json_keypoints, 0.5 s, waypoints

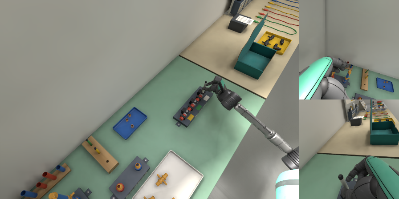R 321 -676 109, 67 -26 -70, -36 -93 0, 7, tips 15 31 125, 15 63 126, 6 45 64, -10 41 57, -22 41 51. L 543 108 499, -6 -73 -68, -97 -12 22, 96, tips 15 12 123, 21 -106 124, 4 -106 125, -13 -107 122, -28 -104 102. Base. Camera 367 -41 832, 23 -52 -82, -93 -36 -4
{"right": {"points": [240.9, -644.6, 192.5, 325.9, -663.3, 108.6, 315.9, -688.9, 108.7], "thumb": [15.0, 31.5, 124.7], "index": [15.2, 62.7, 125.6], "middle": [6.5, 45.1, 64.1], "ring": [-9.8, 41.1, 57.4], "little": [-22.1, 40.6, 51.5]}, "left": {"points": [550.6, 196.4, 579.9, 487.3, 101.4, 511.2, 599.6, 115.6, 485.9], "thumb": [15.0, 12.0, 123.1], "index": [21.1, -105.6, 124.2], "middle": [4.0, -106.2, 125.3], "ring": [-12.6, -106.9, 121.5], "little": [-28.2, -104.4, 102.2]}, "base": [0.0, 0.0, 0.000]}

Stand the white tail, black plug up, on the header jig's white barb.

{"right": {"points": [260.1, -648.2, 239.1, 339.3, -664.4, 149.4, 329.3, -690.1, 149.4], "thumb": [14.8, 30.4, 124.6], "index": [14.9, 63.8, 125.6], "middle": [6.5, 43.4, 73.8], "ring": [-9.8, 40.6, 63.5], "little": [-21.4, 40.3, 57.9]}, "left": {"points": [549.9, 195.9, 579.9, 486.9, 100.9, 511.0, 599.2, 115.2, 486.0]}, "base": [-0.4, 0.7, 0.000]}
